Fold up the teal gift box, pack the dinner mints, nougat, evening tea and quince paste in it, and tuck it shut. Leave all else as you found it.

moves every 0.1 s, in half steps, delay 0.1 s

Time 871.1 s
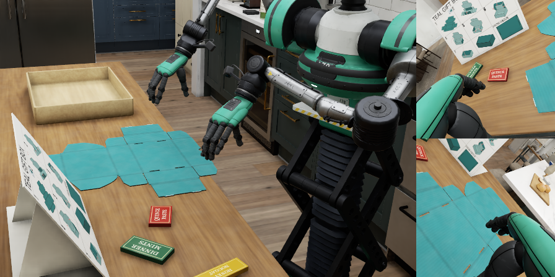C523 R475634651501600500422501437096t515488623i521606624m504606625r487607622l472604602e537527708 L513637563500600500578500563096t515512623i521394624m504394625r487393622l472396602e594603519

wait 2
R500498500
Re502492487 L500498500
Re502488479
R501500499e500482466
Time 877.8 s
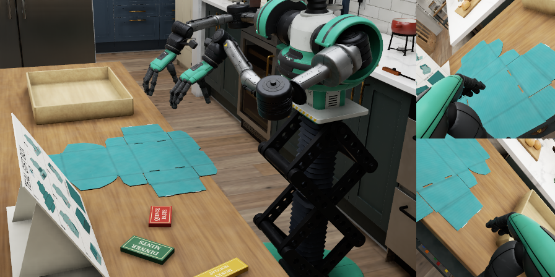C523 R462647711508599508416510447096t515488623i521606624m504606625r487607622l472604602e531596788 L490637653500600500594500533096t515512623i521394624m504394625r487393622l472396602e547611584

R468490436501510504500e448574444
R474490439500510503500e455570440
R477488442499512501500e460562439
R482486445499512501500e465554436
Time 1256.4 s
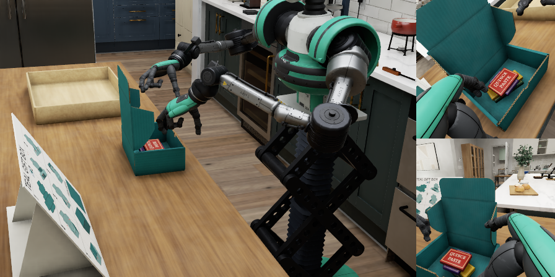C523 R465631660499571430412466467096t515488623i523604625m506607625r490540566l479539560e534615773 L484645602507595529598498481082t515501624i524405625m506404625r490460566l478460559e578616545

R491478506514508526500 L458518415530510493500t500498500i500501500m500501500r499500500l501500500
R493484496508508520500 L434520439524508493500t500502500m500501500
R495488483507508516500 L413522457518506496500r500500501
R493484467508512520500 L404522468516504496500
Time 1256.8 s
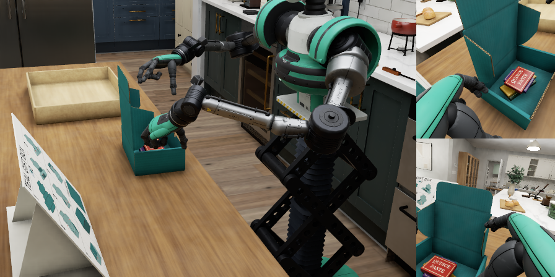C523 R463627660483575436416455469096t515488623i523604625m506607625r490540566l479539560e534620770 L471648588514587546597498474079t515500625i524406626m506405625r490460566l479460559e570618550

R493480456510518527500 L404522471513504496500t500498500i500502500m500502500
R493476448511522531500 L417528481511504497500t500492500i500507500m500508500
R493474445512522533500 L432538494510502499500t500489500i500512500m500512500
R493474445512522533500 L463550517506500497500t500489500i500511500m500512500
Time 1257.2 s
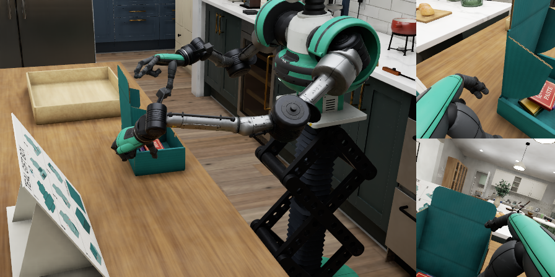C523 R461622650458573446424439477096t515488623i523604625m506607625r490540566l479539560e531636753 L453655584518581555596498471065t515493625i524413626m506413625r490460566l479460559e549615564

R493474445512522533500e478544412 L494556540501498499500t500490500i500511500m500512500
R492474443512522533500 L509546547499496499500t500492500i500505500m500505500
R492476443512522533500 L512526541500494497500t500498500i500505500m500504500
R491476445512522533500 L511510531t500498500
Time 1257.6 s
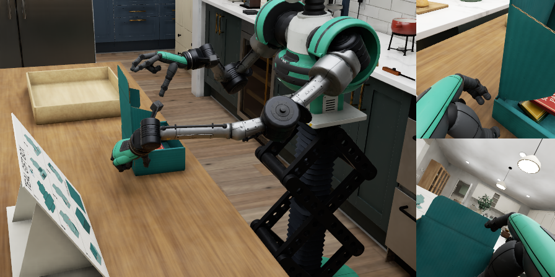C523 R458616638434564461437425482096t515488623i523604625m506607625r490540566l479539560e527644734 L453664593519580557596497473045t515483625i524423626m506423625r490460566l479460559e550620567

R485478448511520531500 L508504523500498500500t500496499i500504499m500504499r500500499
R466482454507514527500 L503500511500498500500t500499500i500501500m500501500r500500499
R445488461504508521500e476488456 Li500499500r500499500
R430496468501504516500e472482466 Lt500501500r500500501
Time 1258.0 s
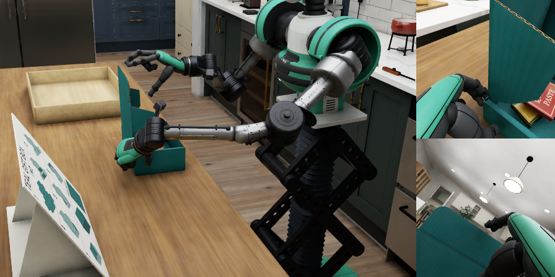C523 R450612628419552473451414484096t515488623i523604625m506607625r490540566l479539560e523645720 L454664596518580557597496475042t515482624i524425625m506425625r490460566l479460559e552622566

R424502474497502511500e475482471
R437510481
R455510488
R477506497
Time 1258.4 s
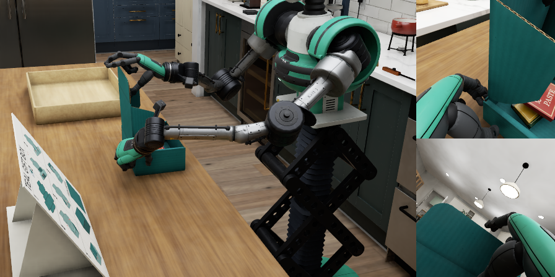C523 R437613624416547474455412486096t515488623i523604625m506607625r490540566l479539560e519642715 L454664596518580557597496474042t515482624i524425625m506425625r490460567l479460559e552622566

R493502501
hold
Rt501499500
hold
hold
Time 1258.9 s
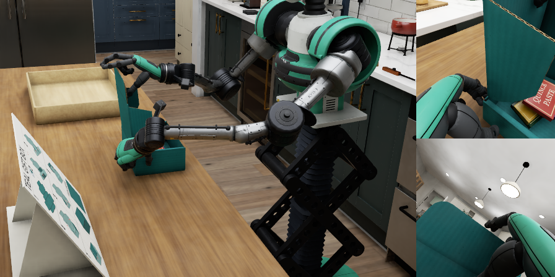C523 R435613623416547473455412486096t515487623i523604625m506607625r490540566l479539560e519642714 L454664596518580557597496474042t515482624i524425625m506425625r490460567l479460559e552622566

hold
R503498500
Rt500501500
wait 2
R503508500
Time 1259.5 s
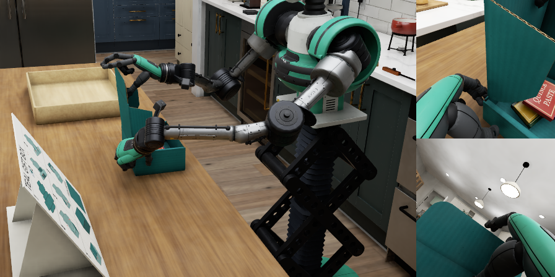C523 R436613623416547473455412486096t515487623i523604625m506607625r490540566l479539560e519642714 L454664596518580557597496474042t515482624i524425625m506425625r490460567l479460559e552622566

R508518503
R520526506499500504500
R530526510499500507500
R539524512497500511500
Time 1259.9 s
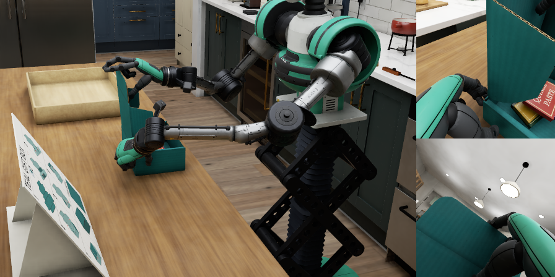C523 R438616624415546473456411486096t516488623i523604625m506607625r490540566l479539560e521643716 L454664596518580557597496474042t515482624i524425625m506425625r490460567l479460559e552622566

R547528513497500514500
R547536513497500514500
R542546512497498514500i500493503e531516531
R535556510498498510500i500490504e527512530 L497502500i500501500
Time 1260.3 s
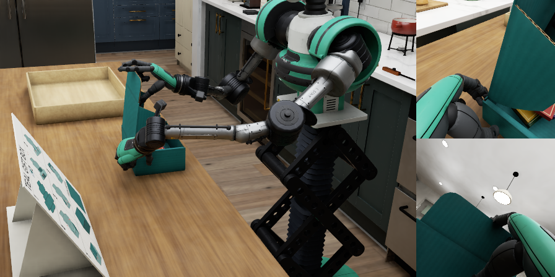C523 R449619628411535471467406490096t516488623i524615620m506607625r490540566l479539560e529649723 L454664596518580557597496474042t515482624i524424625m506425625r490460567l479460559e552622566

R528566509501500504500i500485506e527510524
R520572506i500481507e522510517
R511562503i500485505
R503554500503500497500i501491503
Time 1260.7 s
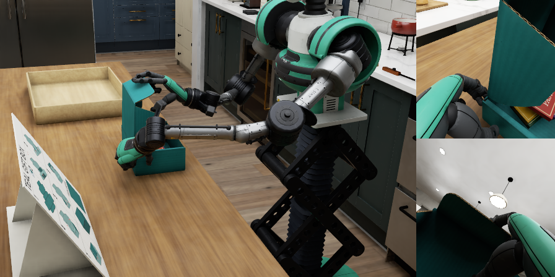C523 R455631630410531471470405491096t515488623i523604625m506607625r490540566l479539560e534651727 L454664596518580557597496474042t515482624i524425625m506425625r490460567l479460559e552622566

R492544497503500494500
R484536496503500492500
R483526494503500492500
R501502499504500493500m500497501
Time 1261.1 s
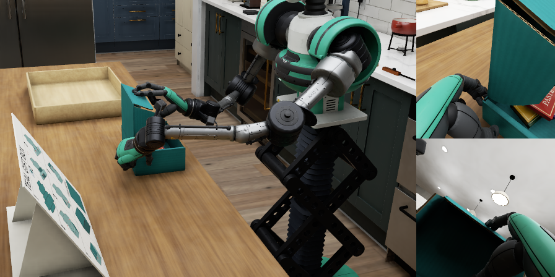C523 R455637630410533471469406490096t515488623i524606624m506609625r490540566l479539560e535651726 L454664596518580557597496474042t515482624i524425625m506425625r490460567l479460559e552622566

R525480506504500493500m500496501
R539460512504500487500i500493502m500498500
R541448513506500483500e510502510
R535444510506502480500i500498500e501498501
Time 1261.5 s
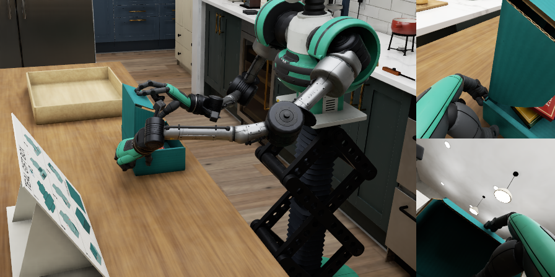C523 R460632631413540472462409488096t515488623i524599627m506605625r490540566l479539560e537652728 L454664596518580557597496474042t515482624i524425625m506425625r490460567l479460559e552622566

R528452509506502483500i500502499m500501500e497498494
R516470504504500490500i500507498e497500494
Ri500510497
Ri500509497
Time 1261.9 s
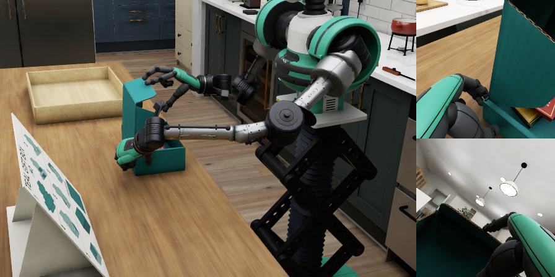C523 R465625633417550474453413485096t516488623i524596627m506606625r490540566l479539560e537651728 L454664596518580557597496474042t515482624i524425625m506425625r490460567l479460559e552622566

Ri500506498
hold
hold
hold
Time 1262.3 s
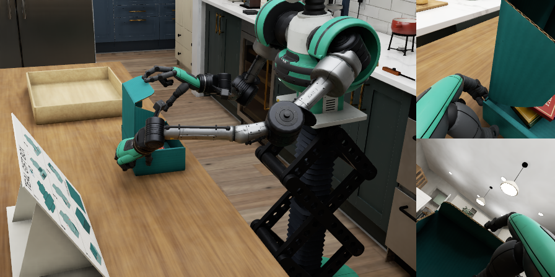C523 R465625633417550474453413485096t515488623i524603625m506606625r490540566l479539560e537651727 L454664596518580557597496474042t515482624i524425625m506425625r490460567l479460559e552622566

hold
R500478492501500493500t500508502i500496500m500495500
R499454482504500484500t500514502i500490500m500489500 L499500501
R496428470507500476500t500514501i500491500m500488500
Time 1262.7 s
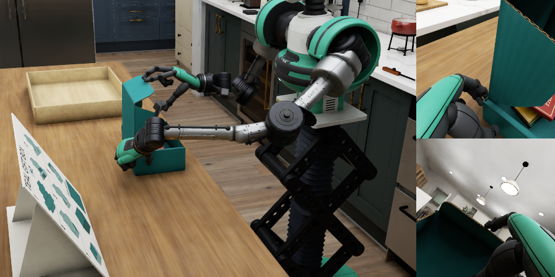C523 R465622631419553474450415484094t515492624i523599626m506603625r490540566l479539560e534651723 L454664596518580557597496474042t515482624i524425625m506425625r490460567l479460559e552622566

R493416462509500469500i500494498m500488500e430466406
R488422462510500465500i500493499m500488500e409440413
R481440469512500461500i500489500m500488500e409424430
R472462480513500459500t499501498i500487500m500488500e420420450
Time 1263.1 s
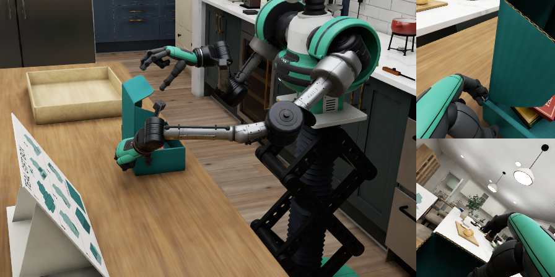C523 R463607624434572479431431478067t516505625i523588625m506586625r490540566l479539560e518640705 L454664596518580557597496474042t515482624i524425625m506425625r490460567l479460559e551622566

R465478487513500459500t499507500i500490500m500495500e432420465
R462486490512500458500t500512500i500495500m500495500e441420474
R461492488512500458500t500511500i500498500e449418477
R461510488513500456500t500502500i500497500m500496500e459426484
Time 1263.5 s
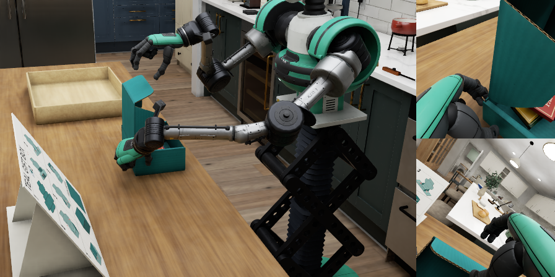C523 R456603621460591487414458472048t515513625i523576625m506577625r490540566l479539560e504623698 L454664596518580557597496474042t515482624i524425625m506425625r490460567l479460559e551622566

R463528488510500459500t501512498i500492499m500492498r500500498l500501498e469438491
R473542493507500468500t500500499i501500500m500499500r500500501l500501500e482460501
R482548498506500477500t500501500i500503500m500502500r500500501l500500501e489478508 L500498500
R494548500504500484500e493490515
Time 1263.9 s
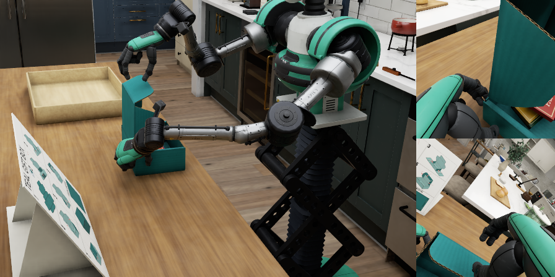C523 R451610619486599496406485470038t515520624i524573625m506573625r490540566l479540559e500613698 L453664596518580557597496474042t515482624i524425625m506425625r490460567l479460559e551622566

R501542501502500490500i500501500e494496520
R504532501501500493500e496498518
R504524501e497500514
R503514503
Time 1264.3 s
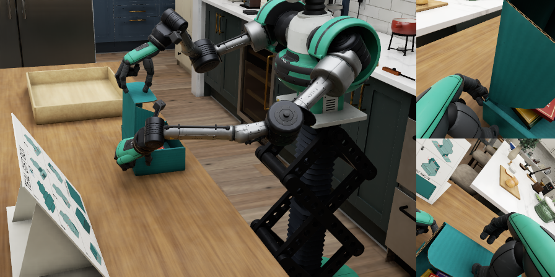C523 R451618619493600498405493470042t515518624i524575625m506575625r490540566l479539560e499612701 L454664596518580557597496474042t515482624i524425625m506425625r490460567l479460559e551622566

R501504501
hold
hold
Rt499500500
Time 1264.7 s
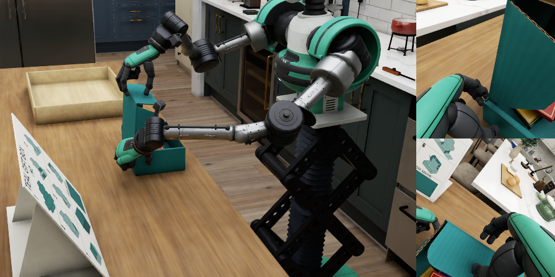C523 R451619619493600498405493470042t516518624i524575625m506575625r490540566l479539560e499612701 L454664596518580557597496474042t515482624i524425625m506425625r490460567l479460559e551622566

hold
hold
L501498501
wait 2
L500500500
R500502500501500499500t499503500i500498500m500498500
R500506500503500492500t500504500i500499500m500499500l500500499e494486500
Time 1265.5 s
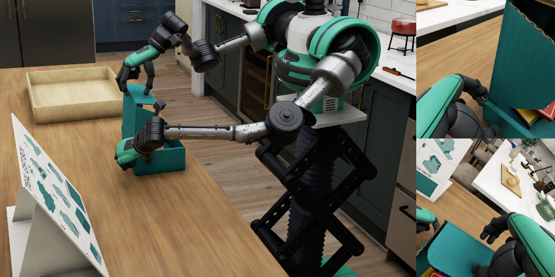C523 R451619619493600498405493470041t515518624i524575625m506575625r490540566l479539560e499612701 L454664596518580557597496474042t515482624i524425625m506425625r490460567l479460559e552622566

R499512499504500484500t501514497i499494499m500494498r500500498l500500498e490474501
R497514500506500480500t502525494i499488498m500489497r500500497l501500497e490470498
R497516500506500480500t502523494i499488498m500489497r500500497e493472496
R500518500504500484500t501514497m500492499r500500497l501501497e496480499
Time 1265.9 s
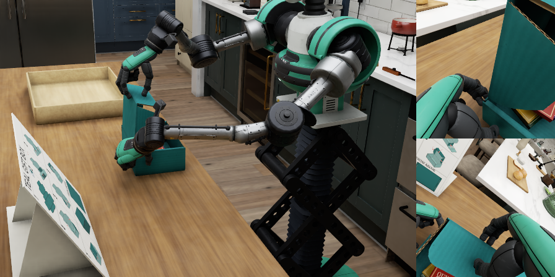C523 R452621619503600501405504470024t516530622i523569624m506569623r490540564l479539558e497607701 L454664596518580557597496474042t515482624i524425625m506425625r490460567l479460559e552622566

R503522503503500489500t500504500i500496500m500497501r500500497e497490503
R504524501t500498501i500500501m500501502r500500497l500500498
R504522501500500500500t500495501i500503501m500503501r500500497l500500498
R507520504499500507500l500500498
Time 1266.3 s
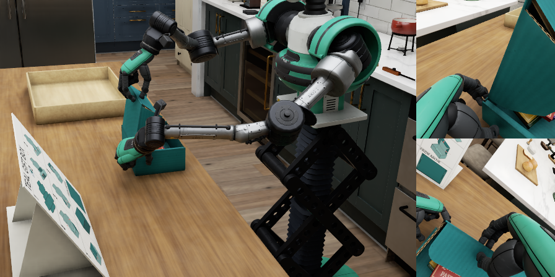C523 R453624620512599503405512470013t516536622i523564624m506564624r490540560l479540555e496605701 L454664596518580557597496474042t515482624i524425625m506425625r490460567l479460559e552622566

R513518507497500514500t500495502i501503501m500502501r500501499l500501499
R524518510494500523500t500496501
R534520512491500528500t500497501m500502501r500501501l500500501
R537524512490500532500t500498501r500500502l500499502
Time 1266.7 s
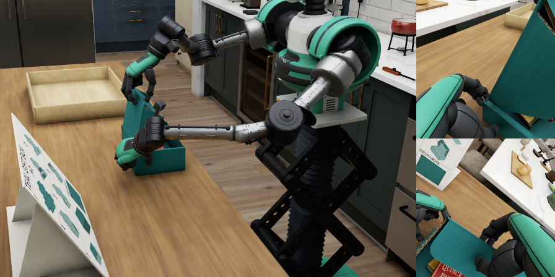C523 R456626621499600500405499470024t516529623i524568626m506568625r490541559l479541553e497610708 L454664596518580557597496474042t515482624i524425625m506425625r490460567l479460559e552622566

R539526512491500534500t500498501r500500503l500499503
R539530512490500535500i500500499
R537532512490500535500r500500502l501500502
R535534510490500535500t500499500r500500502e515526541
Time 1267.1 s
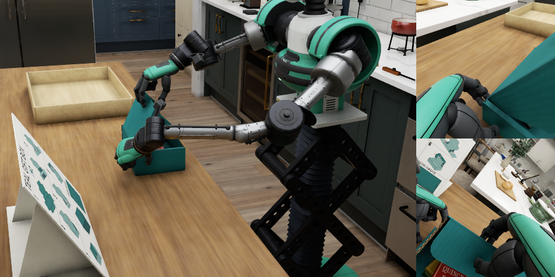C523 R463631623474596492408473471027t516527624i524569625m506569625r490541562l478540556e500618718 L454664596518580557597496474042t515482624i524425625m506425625r490460567l479460559e552622566

R531536509490498535500l500500501
R530540507490498532500l500500501
R528540509490500532500
R525542509490500535500r500499501
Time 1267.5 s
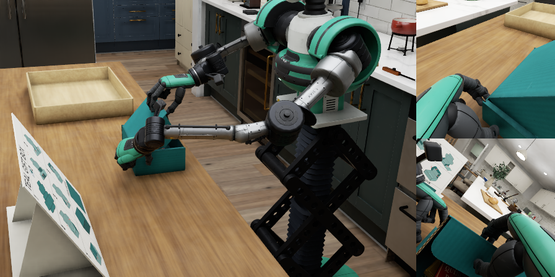C523 R469638625451586485418449474029t515525624i524569625m506569625r490541564l479540558e504623724 L454664596518580557597496474042t515482624i524425625m506425625r490460567l479460559e552622566

R523542506490500535500
R520542506490498532500l500500501
R518538504490498527500t500501500e514518509
R514530503i500499500m500499500l501500500
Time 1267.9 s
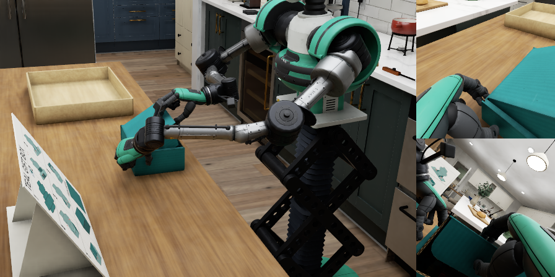C523 R473644627434572479431431478030t515524624i524570625m506570625r490540565l479540558e507628727 L454664596518580557597496474042t515482624i524425625m506425625r490460567l479460559e552622566

R510520502t500499500i500501500m500501500l500500499
R508512500503500494500t500499500i500501500m500501500
R506506500504500490500t500501500
R503502500503500489500t500501500
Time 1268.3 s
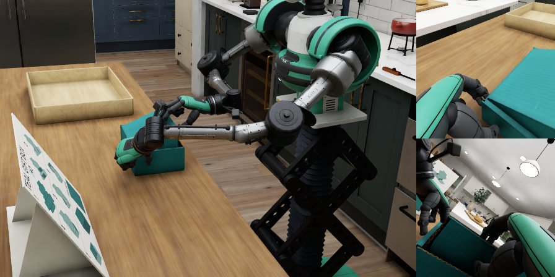C523 R475649627431569478435427479034t515522624i524571625m506572626r490540565l479540558e509629728 L454664596518580557597496474042t515482624i524425625m506425625r490460567l479460559e552622566

R503500500503500489500t501497500i500503500m500503500
R503496500504500484500t501495500i500506500m500506500l500500501
R503496500506500477500t501497500i500504500m500503499r500500501
R501494501509500475500t500493500i500506500m500506499
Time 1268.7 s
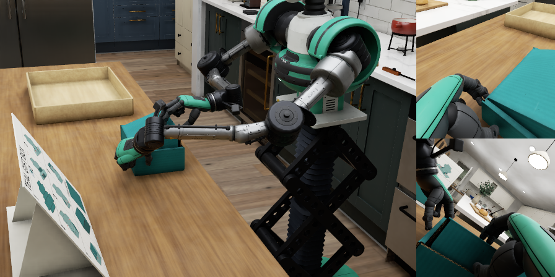C523 R476649627440577481426437476043t515518624i524576625m506577626r490540565l478539558e508629727 L454664596518580557597496474042t515482624i524425625m506425625r490460567l479460559e552622566

R504494501509500475500t500497500i499502500m500502500l501500501
R507496501507500476500t500493500i499507500m500506500e490490493
R507498501509500475500t500498500i500502500m500502500
R508504503507500473500t500494500i500506500m500506500
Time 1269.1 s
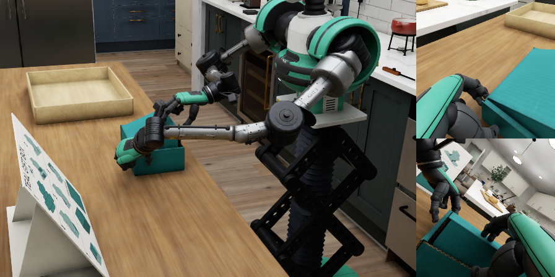C523 R478649628455588486416453473055t515512624i524583625m506583625r490540566l479539559e506627726 L454664596518580557597496474042t515482624i524425625m506425625r490460567l479460559e552622566

R508508503507500476500i500505500
R510516504506500480500m500503500
R508522503503500486500
R506526503503500492500i500499500
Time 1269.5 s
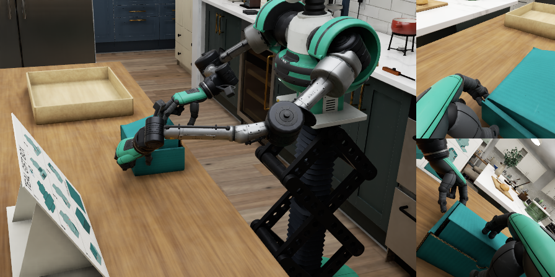C523 R480651629470595490410468471065t515508624i524588625m506589625r490540566l479539559e507628725 L454664596518580557597496474042t515482624i524425625m506425625r490460567l479460559e552622566

R504526501i500498500m500498500
R504524501i500498500
R503520500m500497500
R501514501i500499500m500496500
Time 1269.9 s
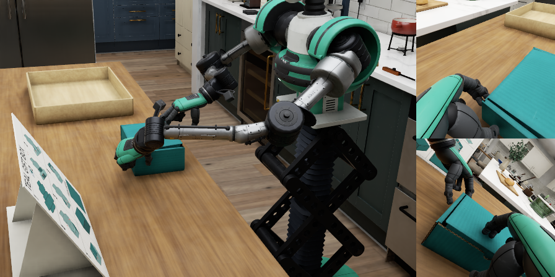C523 R481657629472596491409471470065t515508624i524587625m506589625r490540566l479539559e508629726 L454664596518580557597496474042t515482624i524425625m506425625r490460567l479460559e552622566

R501510501
Rm500495500
hold
R500502500
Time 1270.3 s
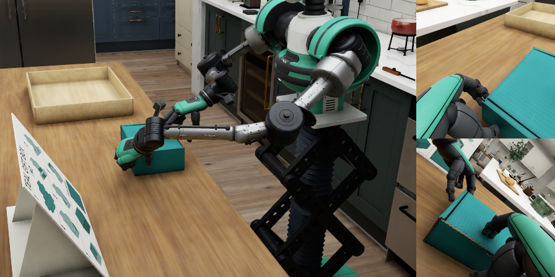C523 R481658629472596491409470471064t515508624i524586625m507587625r490540566l479539559e508630726 L454664596518580557597496474042t515482624i524425625m506425625r490460567l479460559e552622566

Rm500496500
Rm500495500
hold
L499498499t500503500i500497500m500497500
R501494499 L496496487t500508500i500491500m500491500
R501484501t500497500i500503500m499498500e493490499 L493490470499502501500t500502500i500497500m500497500
R500470506t500491500i500508500m499508500e490484501 L496478456500504503500t500505500i500495500m500495500
R500460517501500496500t500486500i500513500m500516500 L502462451500506503500t500509500i500492500m500491500
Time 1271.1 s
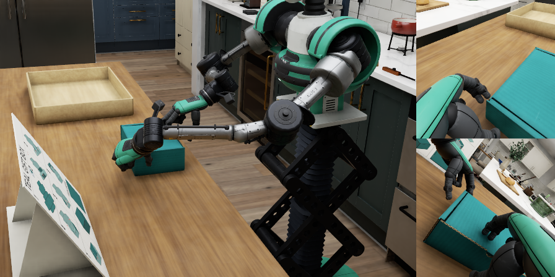C523 R482657629472596491409471470063t515507624i524587625m506583625r490540566l479539559e508629726 L453663593518580557596496474053t515487624i524419625m506419625r490460567l479460559e550621566

R500454534503500492500t500484499i500516499m500519500 L522450456499504501500t500514500i500487500m500486500
R500452551504502487500t500489498m500514500 L537438466i500490500e539488451
R501452561504502484500m500507500 L547434474
R502454562504500484500 L545436478
